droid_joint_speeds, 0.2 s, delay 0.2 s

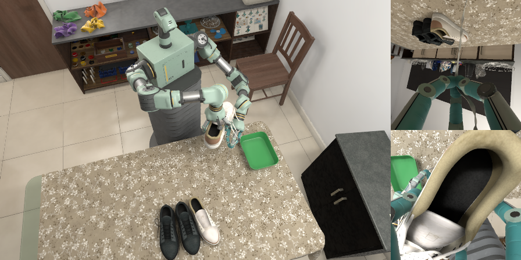R joints 120 19 -105 79 -99 113 -13, 531 -91 526, 0 -1 -100, -84 -54 1, 88, tips 0 -64 146, 39 32 150, -29 30 145. L joints 47 23 -44 98 79 -66 -43, 604 -11 325, 44 -73 -51, 48 68 -55, 0, tips 0 6 148, 4 -3 148, -6 -3 148. Torso joints 499. Base. Camera 994 -568 1564, -41 32 -85, 64 77 -1

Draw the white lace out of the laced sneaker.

[0.00, 0.00, 0.00, 0.00, 0.00, 0.00, 0.01, 0.49, 0.000, 0.000, 0.000, 0.000, 0.000, 0.000, 0.000, 0.000, 0.000, 0.02, -0.16, 0.29, -0.33, 0.59, 0.30, 0.69, 0.71, 0.000, 0.000, 0.000, 0.000, 0.000, 0.000, 0.000, 0.000, 0.000, 0.002, 0.000, 0.000, 0.00]
